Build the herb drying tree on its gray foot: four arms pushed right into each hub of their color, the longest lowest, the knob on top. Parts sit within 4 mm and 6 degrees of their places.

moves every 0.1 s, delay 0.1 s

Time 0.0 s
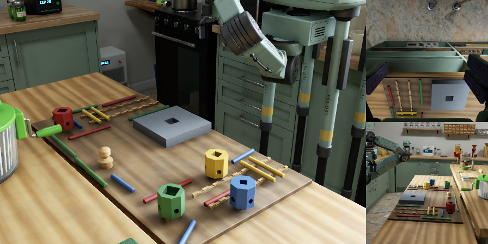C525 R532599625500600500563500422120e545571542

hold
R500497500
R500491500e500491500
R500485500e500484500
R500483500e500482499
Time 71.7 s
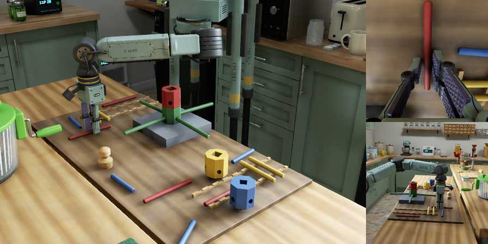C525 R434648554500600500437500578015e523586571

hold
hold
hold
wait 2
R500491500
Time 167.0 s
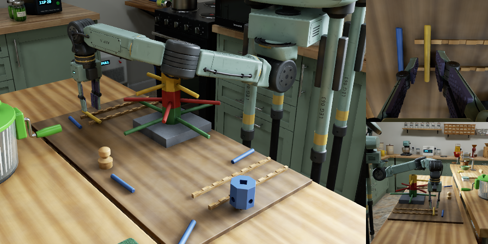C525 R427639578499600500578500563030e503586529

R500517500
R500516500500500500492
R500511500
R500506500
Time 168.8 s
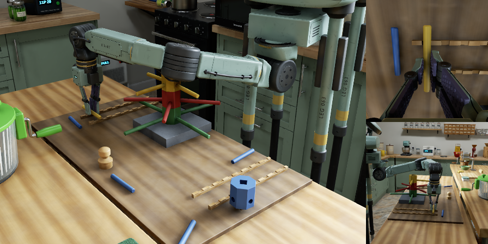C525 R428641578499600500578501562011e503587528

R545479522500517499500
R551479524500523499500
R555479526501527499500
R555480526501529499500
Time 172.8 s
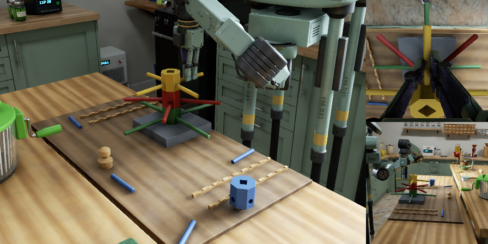C525 R508610569500600500563500422011e551578495

hold
hold
hold
R500500500500500500512
hold
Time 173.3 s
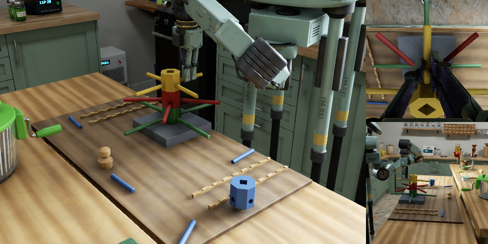C525 R508610569500600500563500422011e551578495

hold
hold
hold
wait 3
R501490499
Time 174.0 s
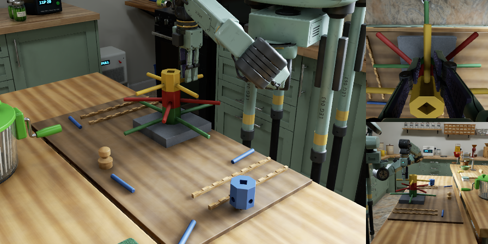C525 R508610569500600500563500422023e551578495

R504482497500499500503
R515484488500498500500e522494496
R527494477500496500513e546497491
R538503465500494500500e567504488
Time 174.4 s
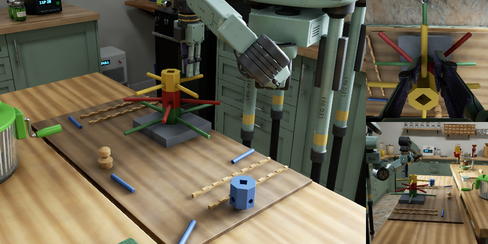C525 R511605567500600500564500423026e555576495

R541508458500492500516e581510491
R535510451500491500500e590506502
R527511446500490499516e590500514
R520511443499489499500e578497521
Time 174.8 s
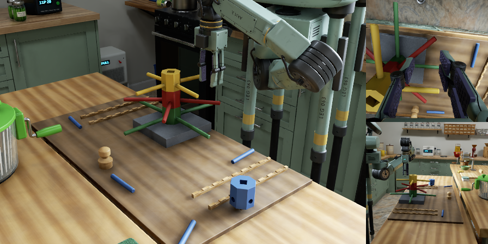C525 R526607550499600501572501430046e587579491

R516511441499488499515e562499523
R512511438499488500500e548502521
R509511438499488500515e535499519
R507510437499487500500e523501513
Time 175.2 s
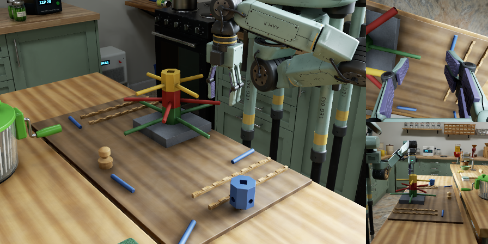C525 R533612525500600501582501443065e615579500

R506510438499487499500e512505505
R504511436499487500500e506508500
R504511437499488500500e505495505
R504511438498488500500e500492504
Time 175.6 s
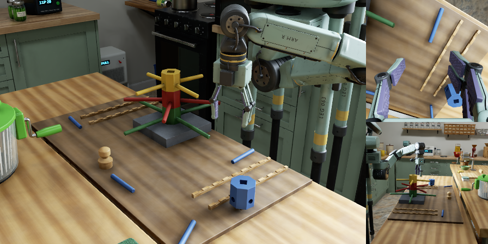C525 R536616499500600502591501459074e622581503

R504511438498489500500e496499498
R504513436499490500500
R504514437499491500500
R503515447498493500500
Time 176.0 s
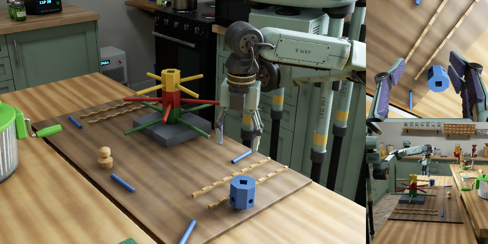C525 R538621474500600502596501473074e621581502

R503515456498495499500
R501515473499497499500
R499513488
R499508496
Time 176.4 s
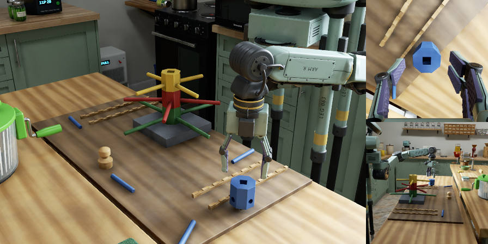C525 R539627456500600501598500481074e616585498

R499503499
hold
hold
R500504500
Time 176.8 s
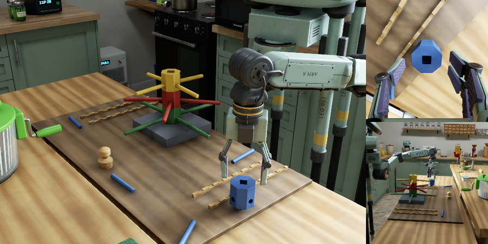C525 R539629455500600501598500481074e616586498

R500508500
R500513500
R499516500499500501500
R499517500
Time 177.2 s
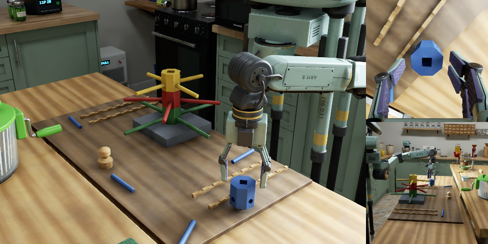C525 R539632455501600500598500481074e616587498

R500515501500500500492
R500510500
R500506500
hold
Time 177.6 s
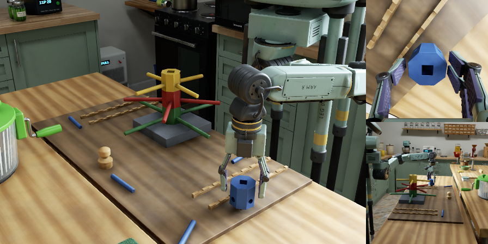C525 R539638455500600500598500481066e618590497

hold
R500500500500500500481
hold
hold
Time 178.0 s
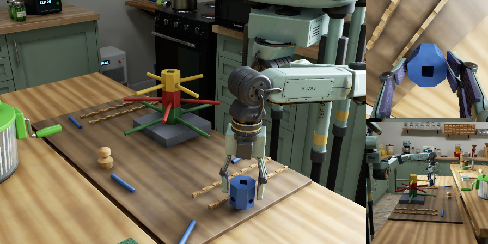C525 R539639455500600500598500481063e618590497

hold
hold
hold
hold
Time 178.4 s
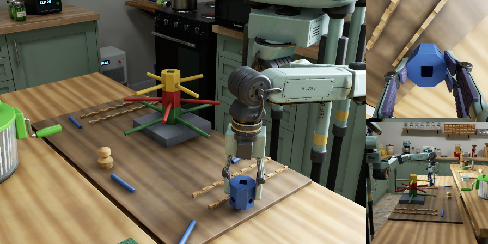C525 R539639455500600500598500481055e618590497

hold
R500489500
R499478502
R494469513500498500500
R489466527500495500500
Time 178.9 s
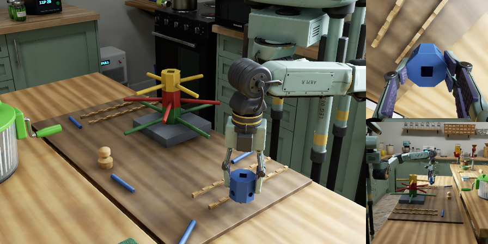C525 R538633456500600500598500482055e617588498

R484466540500493500500
R481469547500491500500
R479472550501489500500e493473508
R478474550501487500500
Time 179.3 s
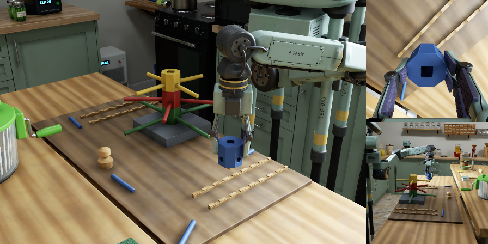C525 R532619473500600499600500493055e616579500

R478475552501486500500
R478476553501486500500e485486500
R477476553501485501500e482488498
R477476552501485501500e477492495
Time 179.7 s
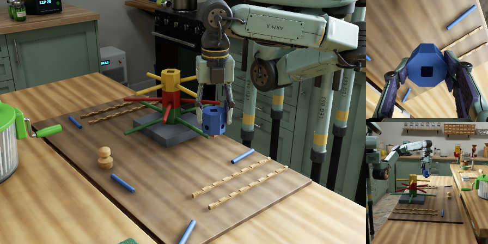C525 R523609495500600499599500512055e611569503

R478476553501484500500e473491495
R478476553501484500500e469490495
R478476552501485500500e464489495
R477476553501485500500e459491494
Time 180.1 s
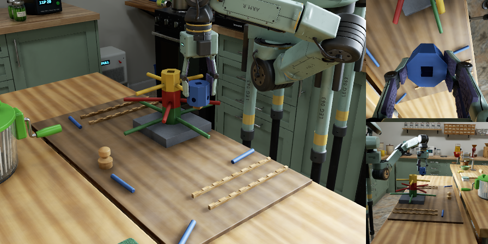C525 R513598519500600499593500537055e597564501

R477477553501486500500e455492496
R477478553501487500500e452492499
R477478554500488500500e448492502
R478481552500489500500e447493505
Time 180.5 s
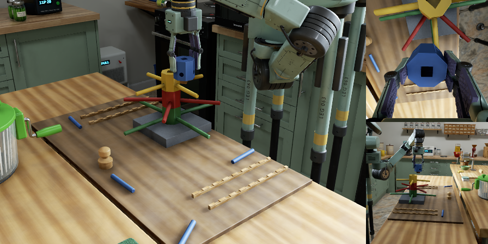C525 R504589539500600500585500552055e582561500

R480488547501491500500e454494507
R483494541501493501500e459498507
R489504526e473503503
R494511512500498501500e483510497
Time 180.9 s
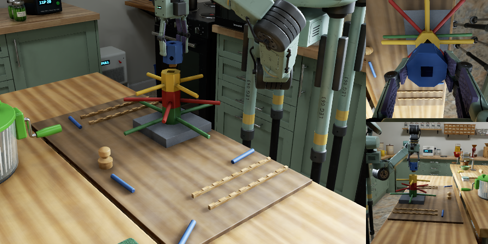C525 R497585557500600500579500562055e562558503

R498511503e488513494
Re491512494
R500502500
hold
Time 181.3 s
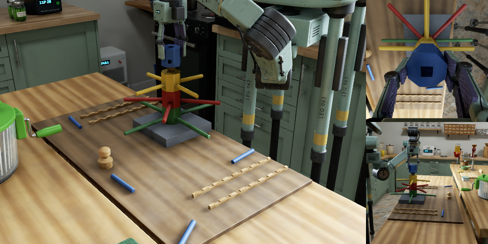C525 R496588559499600500578501563055e556563501

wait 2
R500500500
R499502500500501499500
R499503500
R499504499
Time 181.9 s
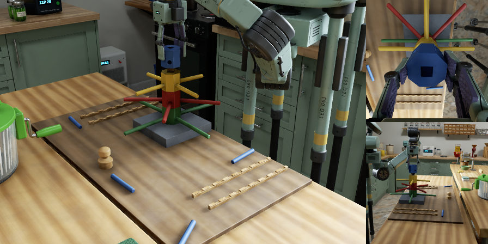C525 R495589559500600500578500562055e555563501

R500505500
R500505500
R500505500
R500505500
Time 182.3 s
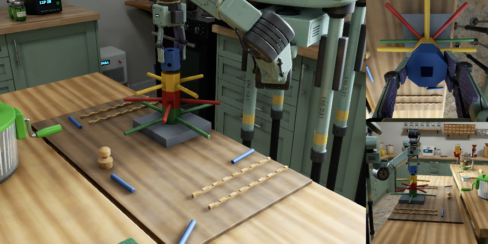C525 R495591559500600500578500562055e555564501

R500505500
R500505500
R500504500
hold
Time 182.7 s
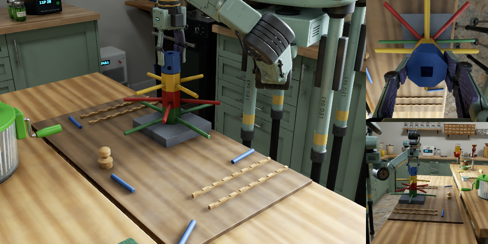C525 R495594559500600500578500562055e556565500

hold
hold
R500500500500500500511
hold
hold
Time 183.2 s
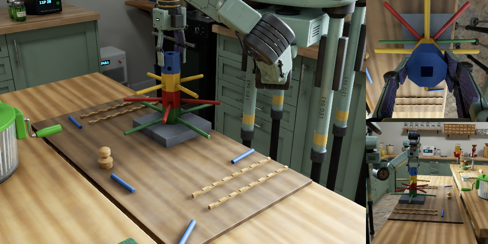C525 R495594559500600500578500562059e556565500

hold
hold
hold
R500493500
R500486500
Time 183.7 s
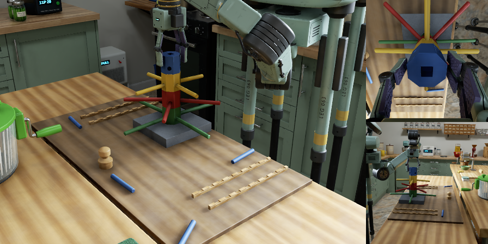C525 R495593559500600500578500562066e556564500

R499477499
R498473495
R494477483
R488485469500500500488
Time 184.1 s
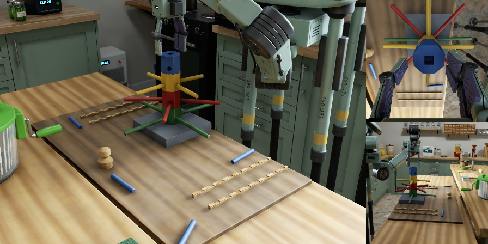C525 R495584557500600500578500562066e555562502

R482491456500499500500e505504496
R479495448500499500477e509500498
R479498444500499500500e510497500
R478499442500499500479e506497501
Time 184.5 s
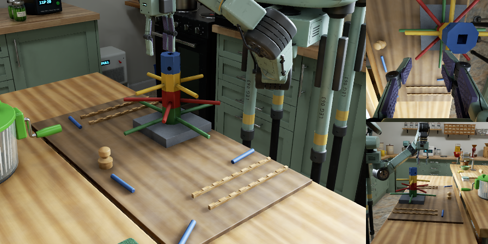C525 R487580539501600501578499563048e557562502

R477500442499498501500e501497501
R477501443499498501493e496498502
R477503442e491500502
R478506442e486503502
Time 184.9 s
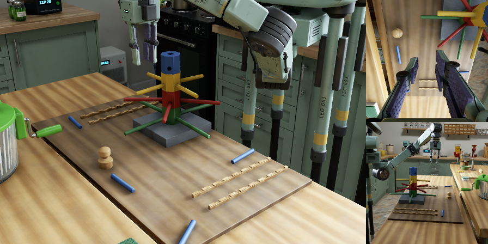C525 R477580512501600501576499564030e556561502

R478511442499499501500
R478516445
R480526450498499501500
R482536457
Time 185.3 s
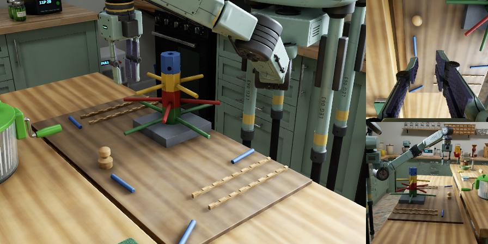C525 R468587490500600501576499565030e548566502

R488548470
R493555484
R497560493
R499559498
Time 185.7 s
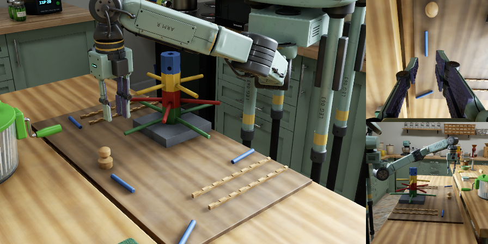C525 R465609481500600500576500565030e549577496

R500555500500500500500
R500549501
R500541501
R500536500
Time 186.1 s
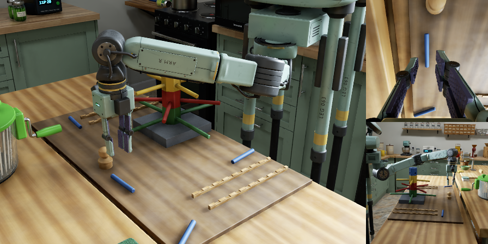C525 R465628481500600500576500565030e552584492

R500527500
R500522500
R500514500
R500509500
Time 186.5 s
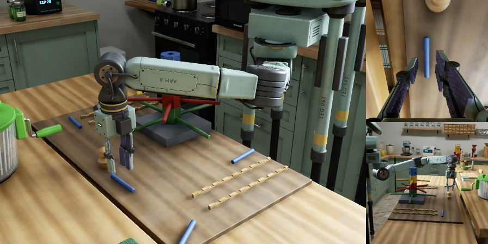C525 R464639481500600500576500565030e553591490

hold
R500501500
hold
hold
R500506500500499500500
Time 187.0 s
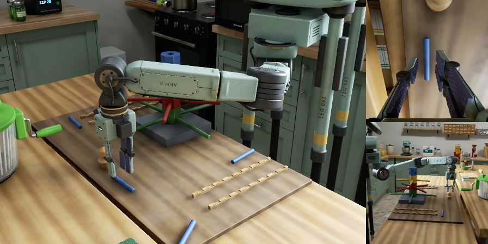C525 R464640481500600500576500565030e554592490

R500513499
R500517499
R500515500500500500492
R500511501
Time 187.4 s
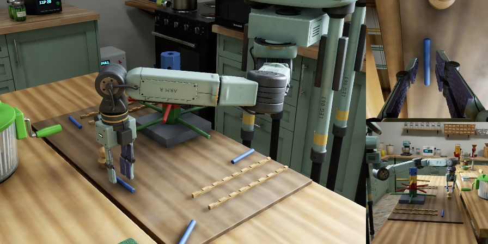C525 R464646481500600500575500566030e554594489

R500506500
hold
hold
R500500500500500500485
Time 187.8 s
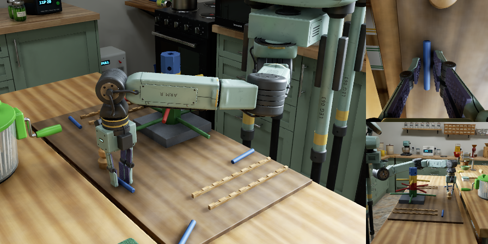C525 R464648481500600500575500566022e554595489

hold
hold
hold
hold
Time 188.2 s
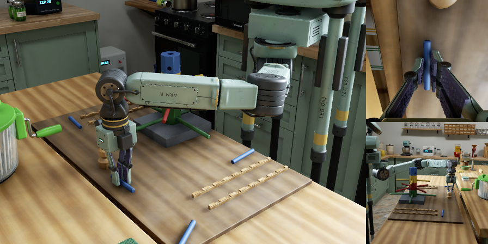C525 R464648481500600500575500566011e554595489

hold
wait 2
R500489501
R501477505500499500500
R502466519500496500500
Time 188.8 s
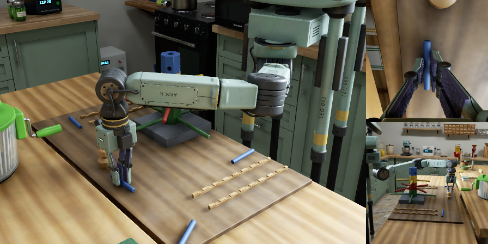C525 R464647481500600500575500566011e554595489

R503462535500493500500
R504460545500490500500
R505460549501487500500
R505460551501485500500
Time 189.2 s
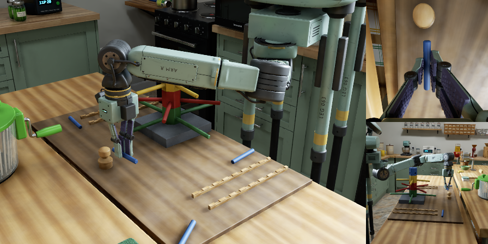C525 R466631493500600499569501573011e555586491

R505460553501483499500
R505460553501482499500
R505460554501482499500
R504462554500482500500e490475516
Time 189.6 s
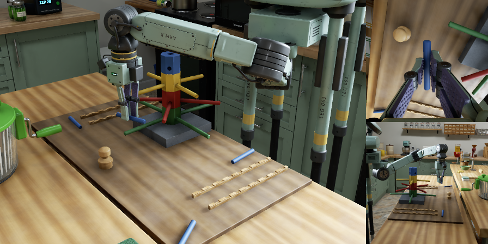C525 R468615515500600500550500587011e554574496

R504464554500483500500e485484514
R504466554501484500500e484484515
R504469556501485500500e478489515
R504478556501487499500e478489516
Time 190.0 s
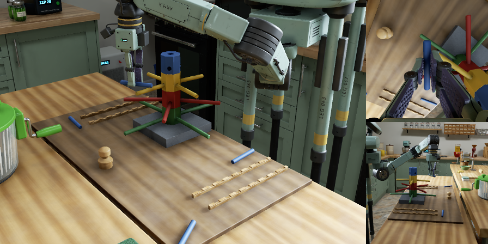C525 R470599537500600500527501596011e549565502

R503490551501490499500e477495514
R501500539501493500500e479504508
R500506526500496500500e485507503
R500507512500498500500e493504501
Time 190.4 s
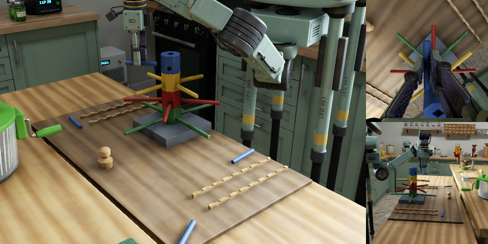C525 R471594559500600500512500599011e538564508

R500505505
hold
hold
hold
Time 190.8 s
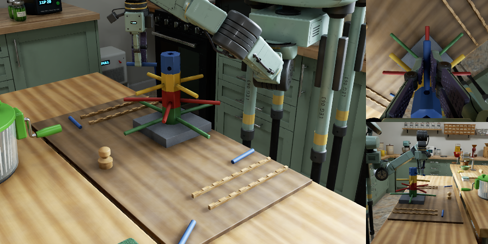C525 R471596562500600500510500599011e538564508

R501500499
R504500499
R505500499
R505500500
R505500500
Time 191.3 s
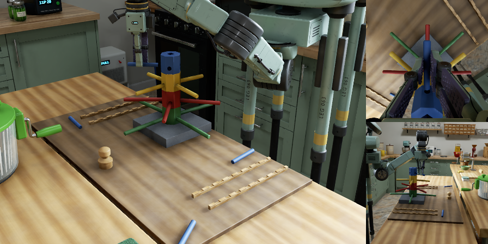C525 R473596561500600500511500599011e539564507

R506500499
R506500499
R505500499
R505500500
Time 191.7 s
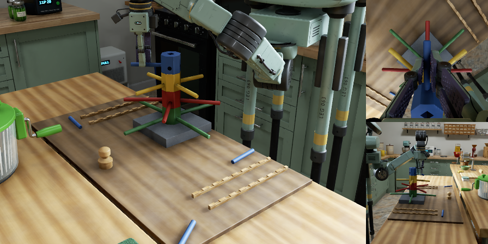C525 R475596561500600500510500599011e540564506

R506500500
R506500499
R505500499
R505500499
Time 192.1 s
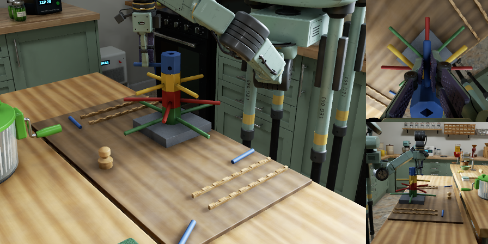C525 R477596561500600500511500599011e542565505

R506500500
R506500500
R505500500
R504500499
